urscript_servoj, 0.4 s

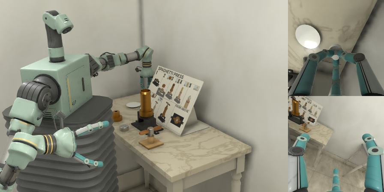R joints -11 39 53 135 -95 95 -144, 325 -307 284, 60 77 -21, 78 -62 -5, 142, tips 0 -82 147, 71 41 147, -71 41 147. L joints -47 72 61 61 -145 116 11, 164 787 89, 0 0 -100, -7 100 0, 11, tips 0 13 146, 12 -7 146, -12 -7 146. Torso joints 301. Base. Camera 819 -1272 807, -30 90 -33, 95 30 -4
servoj([-0.1891, 0.6743, 0.9270, 2.3543, -1.6525, 1.6557, -2.5092]) # right
rq_move(0) # right
set_thumb([0.000, -0.082, 0.147]) # right
set_index([0.071, 0.041, 0.147]) # right
set_middle([-0.071, 0.041, 0.147]) # right
servoj([-0.8247, 1.2495, 1.0673, 1.0731, -2.5375, 2.0239, 0.1897]) # left
rq_move(235) # left
set_thumb([0.000, 0.013, 0.146]) # left
set_index([0.012, -0.007, 0.146]) # left
set_middle([-0.012, -0.007, 0.146]) # left
set_torso([0.301])
set_base([0.000, 0.000, 0.0000])

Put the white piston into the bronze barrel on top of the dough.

servoj([-0.1879, 0.6750, 0.9242, 2.3541, -1.6541, 1.6547, -2.5078]) # right
servoj([-1.1666, 1.1252, 1.5028, 1.5705, -2.6364, 2.3725, 0.1164]) # left
rq_move(231) # left
set_thumb([0.000, -0.009, 0.133]) # left
set_index([-0.015, 0.009, 0.125]) # left
set_middle([0.016, 0.009, 0.125]) # left
set_base([0.000, 0.000, -0.0002])
